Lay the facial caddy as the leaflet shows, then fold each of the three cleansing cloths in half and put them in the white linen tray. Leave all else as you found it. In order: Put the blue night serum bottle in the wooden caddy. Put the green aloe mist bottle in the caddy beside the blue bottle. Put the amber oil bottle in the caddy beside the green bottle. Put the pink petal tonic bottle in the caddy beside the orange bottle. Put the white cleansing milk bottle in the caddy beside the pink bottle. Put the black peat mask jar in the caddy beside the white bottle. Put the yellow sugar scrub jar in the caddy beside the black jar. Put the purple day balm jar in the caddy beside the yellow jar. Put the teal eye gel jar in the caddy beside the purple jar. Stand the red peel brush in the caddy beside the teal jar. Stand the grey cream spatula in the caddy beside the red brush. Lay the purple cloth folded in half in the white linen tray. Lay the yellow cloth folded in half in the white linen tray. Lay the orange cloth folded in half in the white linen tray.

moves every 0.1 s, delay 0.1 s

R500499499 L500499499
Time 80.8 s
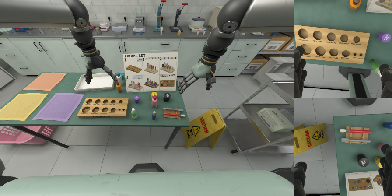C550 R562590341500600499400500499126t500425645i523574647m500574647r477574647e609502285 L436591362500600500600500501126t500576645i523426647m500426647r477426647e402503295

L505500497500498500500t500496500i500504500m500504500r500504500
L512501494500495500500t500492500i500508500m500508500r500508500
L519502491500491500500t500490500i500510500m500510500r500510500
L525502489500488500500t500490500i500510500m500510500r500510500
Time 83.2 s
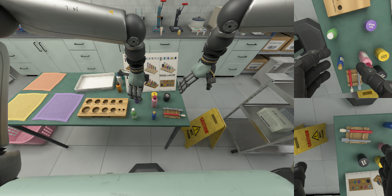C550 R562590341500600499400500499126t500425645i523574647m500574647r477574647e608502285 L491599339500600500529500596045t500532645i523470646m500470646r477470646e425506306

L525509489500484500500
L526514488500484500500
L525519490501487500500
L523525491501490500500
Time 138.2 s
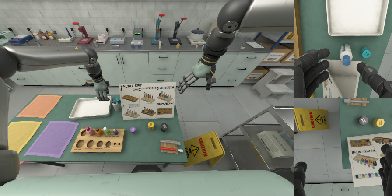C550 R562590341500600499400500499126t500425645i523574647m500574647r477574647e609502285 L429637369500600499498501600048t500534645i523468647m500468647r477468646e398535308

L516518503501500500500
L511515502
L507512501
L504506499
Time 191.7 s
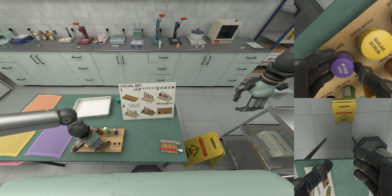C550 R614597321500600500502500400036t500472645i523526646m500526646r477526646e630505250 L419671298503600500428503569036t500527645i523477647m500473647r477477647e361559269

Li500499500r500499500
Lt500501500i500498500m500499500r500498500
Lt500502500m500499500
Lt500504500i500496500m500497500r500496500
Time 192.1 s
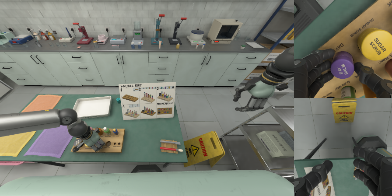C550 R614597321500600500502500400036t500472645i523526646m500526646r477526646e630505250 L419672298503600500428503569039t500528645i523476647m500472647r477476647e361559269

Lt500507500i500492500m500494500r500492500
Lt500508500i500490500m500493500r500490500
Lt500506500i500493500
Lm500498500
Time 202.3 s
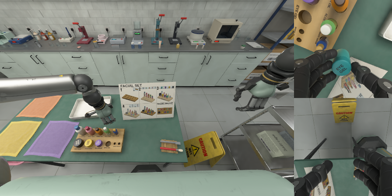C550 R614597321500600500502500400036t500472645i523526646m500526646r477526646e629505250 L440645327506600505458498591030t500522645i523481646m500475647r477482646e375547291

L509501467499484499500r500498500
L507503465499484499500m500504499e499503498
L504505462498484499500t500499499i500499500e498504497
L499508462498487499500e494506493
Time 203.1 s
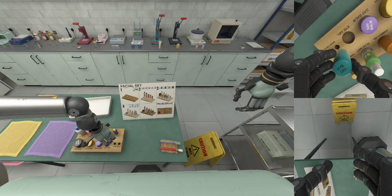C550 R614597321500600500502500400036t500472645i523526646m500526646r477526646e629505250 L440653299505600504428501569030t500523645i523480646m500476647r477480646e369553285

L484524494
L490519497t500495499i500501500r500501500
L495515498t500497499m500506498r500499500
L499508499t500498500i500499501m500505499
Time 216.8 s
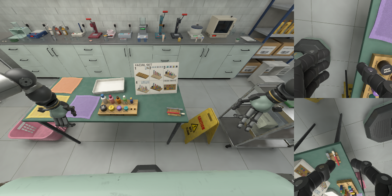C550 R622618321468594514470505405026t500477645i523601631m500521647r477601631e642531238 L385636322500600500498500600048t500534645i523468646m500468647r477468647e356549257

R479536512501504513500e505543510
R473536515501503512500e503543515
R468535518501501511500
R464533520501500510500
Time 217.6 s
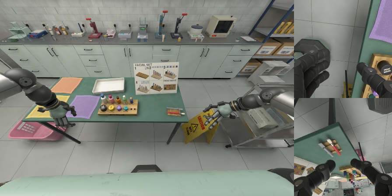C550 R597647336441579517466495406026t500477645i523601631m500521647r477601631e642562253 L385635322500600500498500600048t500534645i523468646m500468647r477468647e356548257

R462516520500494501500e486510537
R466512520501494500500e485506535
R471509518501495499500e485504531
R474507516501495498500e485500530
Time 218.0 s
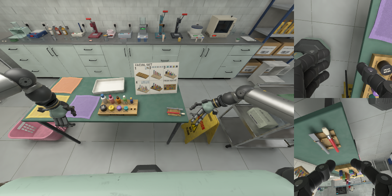C550 R581654346437577511475494403026t500477645i523601631m500521647r477601631e636567268 L385635322500600500498500600048t500534645i523468646m500468647r477468647e356548257

R480504515502495497500e487496528
R484502514502495497500e487494525
R487501513502495496500e487494523
R490500511502496496500e488494519
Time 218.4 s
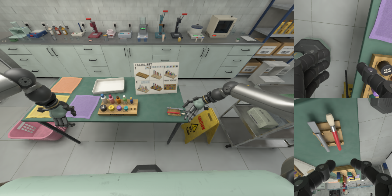C550 R571657354439579507484497401026t500477645i523601631m500521647r477601631e629565282 L385635322500600500498500600048t500534645i523468646m500468647r477468647e356548256

R493500508501497497500e490495515
R496499506501498498500e492495512
R497499504501499498500
hold
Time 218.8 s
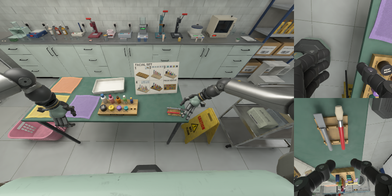C550 R568657357442581506488499401026t500477645i523601631m500521647r477601631e627563286 L385635322500600500498500600048t500534645i523468646m500468647r477468647e356548256

hold
hold
R499504499
R498508499
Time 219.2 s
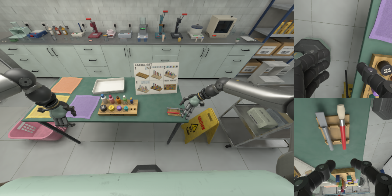C550 R568657358443582507488500401026t500477645i523601631m500521647r477601631e626563287 L385636322500600500498500600048t500534645i523468646m500468647r477468647e356548256

R496512499
R495515499
R495517498
R494519498
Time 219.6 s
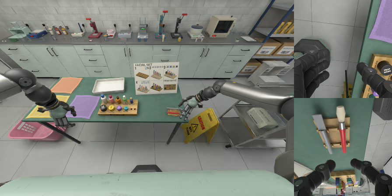C550 R566663358443582506488500401026t500477645i523601631m500521647r477601631e625566288 L385636322500600500498500600048t500534645i523468646m500468647r477468647e356548256

R493521499
R493521499
R495520499
R496517499
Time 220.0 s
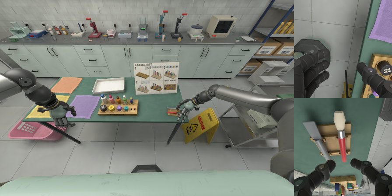C550 R563672358443582506488500401026t500477645i523601631m500521647r477601631e622571291 L385636322500600500498500600048t500534645i523468646m500468647r477468647e356548256

R498514499
R498512498
R499510498
R499506499
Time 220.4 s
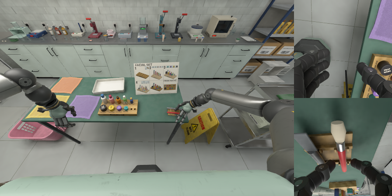C550 R562679358443582506488500401026t500477645i523601631m500521647r477601631e619575292 L385636322500600500498500600048t500534645i523468646m500468647r477468647e356548256

R499503499
hold
hold
Rt500502500i500502498m500498500r500502498
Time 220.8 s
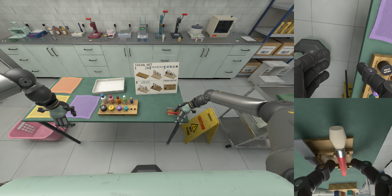C550 R561681358443582507488500401025t500478645i523601631m500521647r477601631e618576292 L385636322501600500498500600048t500534645i523468646m500468647r477468647e356548256

Rt500506500m500494500
hold
Rt500506500m500494500
Rt500506500m500494500
Rt500503499i500502498m500495498r500502498
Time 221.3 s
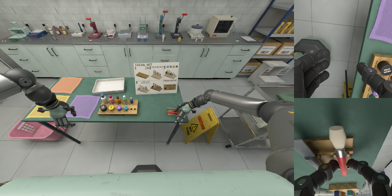C550 R561681358443582507488500401012t500484645i523600631m500514647r477600631e618576292 L385636322501600500498500600048t500534645i523468646m500468647r477468647e356548256

Rt500507497i500499500m500490496r500499500
Rt500510496i500497503m500485493r500497503
Rt500511496i500495504m500485494r500495504
Rt500510496i500495504m500485494r500495504
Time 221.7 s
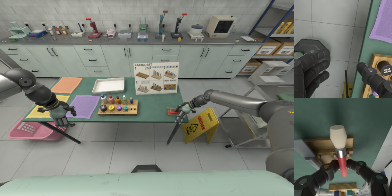C550 R561681358443582507488500401008t500486644i523597634m500512646r477597634e618576292 L385636322500600500498500600048t500534645i523468646m500468647r477468647e356548256

Ri500494504r500494504
Ri500495504r500495504
Ri500496503r500496503
R501498499i500495503r500495503
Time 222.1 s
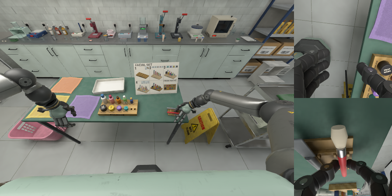C550 R561681358443582507488500401008t500487644i523591639m500512646r477591639e618576292 L385636322500600500498500600048t500534645i523468646m500468647r477468647e356548256

R501494499i500498501r500498501
R500490499
R500485499i500498501r500498501
R500480499i500496502r500496502
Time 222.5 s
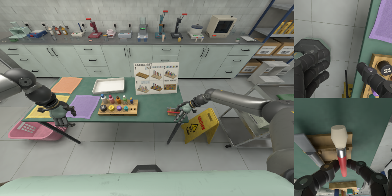C550 R561678358443582506488500401008t500487644i523588641m500512646r477588641e619575292 L385636322500600500498500600048t500534645i523468646m500468647r477468647e356548256

R501475500
R499473499500499500500i500496502r500496502
R496469499502497498500e505482500
R491469499505495496500i500496502r500496502
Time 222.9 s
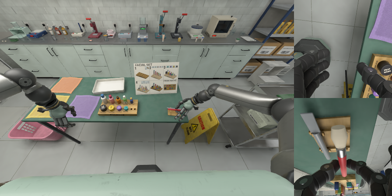C550 R561667358444582507489500401008t500487644i523583643m500512646r477583643e622570290 L385636322500600500498500600048t500534645i523468646m500468647r477468647e356548256

R485475499507492494500
R479482499509490492500
R475488500510488491500
R476495500510489491500
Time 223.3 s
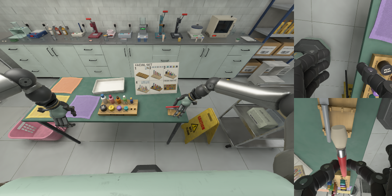C550 R554658358451587510503513401008t500487644i523580644m500512646r477580644e623563291 L385636322500600500498500600048t500534645i523468646m500468647r477468647e356548257

R476497500511489491500
R477497499511489491500
R479496499510489491500
R480497499510489491500
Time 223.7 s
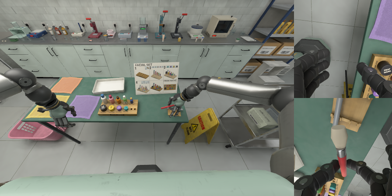C550 R544657359461591516522526406008t500487644i523580645m500512646r477580645e619561296 L385636322500600500498500600048t500534645i523468646m500468647r477468647e356548256

R480498499510489491500
R480498499511489490500e482494516
R481497500511489490500
R481497499511489491500
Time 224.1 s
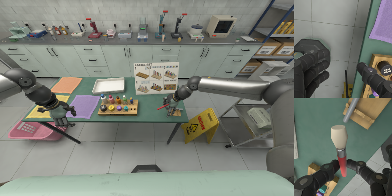C550 R535656359471593525542536417008t500487644i523580645m500512646r477580645e613559302 L385636322500600500498500600048t500534645i523468646m500468647r477468647e356548256

R481498499510489491500
R482499498510489491500
R482498499510489491500
R482497499511489491500
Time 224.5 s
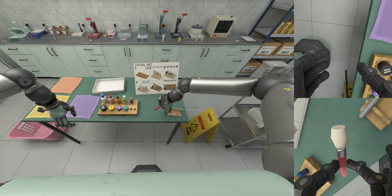C550 R527655360479591535561540431008t500487644i523580645m500512646r477580645e606558307 L385636322501600500498500600048t500534645i523468646m500468647r477468647e356548256

R482498499511489491500
R482498499511489491500
R482498499510490491500
R483498499510490491500
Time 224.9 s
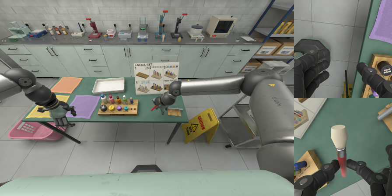C550 R519655360485587546576540449008t500487644i523580645m500512646r477580645e597557312 L385636322501600500498500600048t500534645i523468646m500468647r477468647e356548256

R482498499511489491500
R482498499511489491500
R481499498510489491500e473498510
R481498499510489491500e473498509
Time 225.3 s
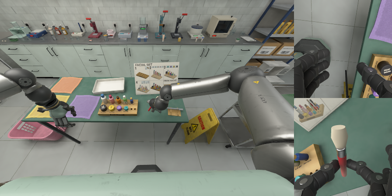C550 R510654361488581557589535469008t500487644i523580645m500512646r477580645e587557317 L385636322501600500498500600048t500534645i523468646m500468647r477468647e356548256

R482498499511489491500e474499507
R481498499511489491500
R480498499510489491500
R480498499510489491500
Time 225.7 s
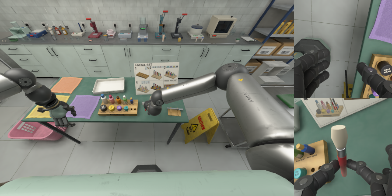C550 R502654361488573567596525490008t500487644i523580645m500512646r477580645e576556320 L385636322501600500498500600048t500534645i523468646m500468647r477468647e356548256

R478497499511489491500
R477498499511489491500
R475498499511489491500
R474498500510489492500
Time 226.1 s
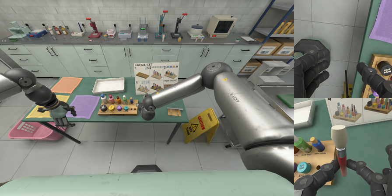C550 R492653361486564576599511510008t500487644i523580645m500512646r477580645e563556322 L385636322501600500498500600048t500534645i523468646m500468647r477468647e356548256

R471498501508492494500
R468499502505495495500
R468501503503497497500
R472503505
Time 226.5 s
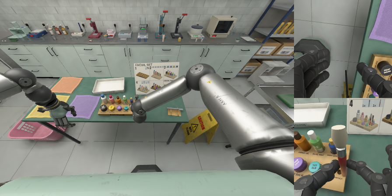C550 R478653363483557580598500521008t500487644i523580645m500512646r477580645e549557321 L385636322501600500498500600048t500534645i523468646m500468647r477468647e356548256

R478507504
R483509504
R490510503e490509498
R496510501e497510499
